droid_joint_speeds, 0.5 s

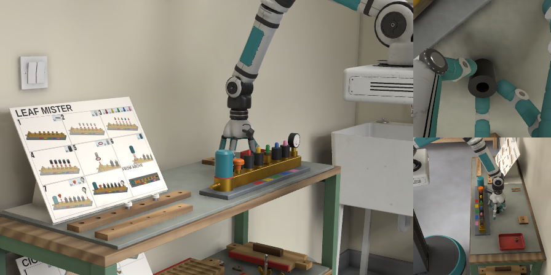R joints 16 58 96 0 26 -5, 575 -145 44, 0 0 -100, 98 -18 0, 33, tips 0 -23 145, 91 -29 144, 15 20 146, -14 20 145, -91 -29 144. Torso joints 859. Camera -163 1670 441, 42 -89 -16, -90 -43 1

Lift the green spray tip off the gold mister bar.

[0.01, -0.51, 0.47, 0.00, 0.04, 0.00, 0.77, 0.000, -0.005, 0.004, 0.040, -0.014, -0.026, 0.002, 0.002, 0.002, -0.001, 0.001, 0.002, -0.039, -0.013, -0.025, 0.000]
